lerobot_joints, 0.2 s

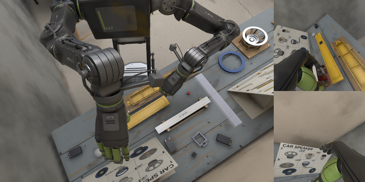R joints 113 -10 -69 36 64 -92 43, 610 60 462, -1 0 -100, 100 0 -1, 96, tips 15 -12 123, 21 106 124, 4 106 125, -13 107 122, -28 104 102. L joints 22 62 -18 132 77 -76 -6, 362 214 166, 0 2 -100, -57 82 1, 20, tips 15 -20 124, 16 -67 125, 6 -45 63, -10 -42 56, -22 -42 51. Torso joints 457. Base. Camera 675 134 951, -37 -8 -93, 1 100 -8
{"right_j1.pos": 113.1, "right_j2.pos": -10.1, "right_j3.pos": -69.4, "right_j4.pos": 35.8, "right_j5.pos": 63.6, "right_j6.pos": -91.8, "right_j7.pos": 43.2, "right_grip.pos": 100, "right_thumb_x.pos": 15.0, "right_thumb_y.pos": -12.0, "right_thumb_z.pos": 123.1, "right_index_x.pos": 21.1, "right_index_y.pos": 105.6, "right_index_z.pos": 124.2, "right_middle_x.pos": 4.0, "right_middle_y.pos": 106.3, "right_middle_z.pos": 125.3, "right_ring_x.pos": -12.5, "right_ring_y.pos": 106.7, "right_ring_z.pos": 121.6, "right_little_x.pos": -28.1, "right_little_y.pos": 104.4, "right_little_z.pos": 102.2, "left_j1.pos": 22.3, "left_j2.pos": 61.5, "left_j3.pos": -17.6, "left_j4.pos": 132.2, "left_j5.pos": 77.2, "left_j6.pos": -76.3, "left_j7.pos": -6.2, "left_grip.pos": 21, "left_thumb_x.pos": 15.1, "left_thumb_y.pos": -20.4, "left_thumb_z.pos": 124.4, "left_index_x.pos": 15.5, "left_index_y.pos": -66.9, "left_index_z.pos": 125.2, "left_middle_x.pos": 6.2, "left_middle_y.pos": -44.7, "left_middle_z.pos": 62.6, "left_ring_x.pos": -10.1, "left_ring_y.pos": -42.2, "left_ring_z.pos": 56.2, "left_little_x.pos": -21.8, "left_little_y.pos": -41.6, "left_little_z.pos": 51.2, "t1.pos": 457.4, "forward.pos": 0.0, "left.pos": 0.0, "turn_left.pos": 0.0}

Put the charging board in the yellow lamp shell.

{"right_j1.pos": 113.1, "right_j2.pos": -10.1, "right_j3.pos": -69.4, "right_j4.pos": 35.6, "right_j5.pos": 63.6, "right_j6.pos": -91.7, "right_j7.pos": 43.1, "right_grip.pos": 100, "right_thumb_x.pos": 14.9, "right_thumb_y.pos": -12.0, "right_thumb_z.pos": 123.1, "right_index_x.pos": 21.1, "right_index_y.pos": 105.6, "right_index_z.pos": 124.2, "right_middle_x.pos": 3.9, "right_middle_y.pos": 106.3, "right_middle_z.pos": 125.3, "right_ring_x.pos": -12.6, "right_ring_y.pos": 106.7, "right_ring_z.pos": 121.6, "right_little_x.pos": -28.2, "right_little_y.pos": 104.3, "right_little_z.pos": 102.2, "left_j1.pos": 7.3, "left_j2.pos": 75.7, "left_j3.pos": -13.7, "left_j4.pos": 136.0, "left_j5.pos": 80.4, "left_j6.pos": -60.3, "left_j7.pos": -10.1, "left_grip.pos": 6, "left_thumb_x.pos": 16.1, "left_thumb_y.pos": -35.1, "left_thumb_z.pos": 121.6, "left_index_x.pos": 17.3, "left_index_y.pos": -52.7, "left_index_z.pos": 121.3, "left_middle_x.pos": 6.2, "left_middle_y.pos": -44.7, "left_middle_z.pos": 62.6, "left_ring_x.pos": -10.6, "left_ring_y.pos": -41.7, "left_ring_z.pos": 56.7, "left_little_x.pos": -21.3, "left_little_y.pos": -41.2, "left_little_z.pos": 51.6, "t1.pos": 457.5, "forward.pos": 0.0, "left.pos": 0.0, "turn_left.pos": 0.0}
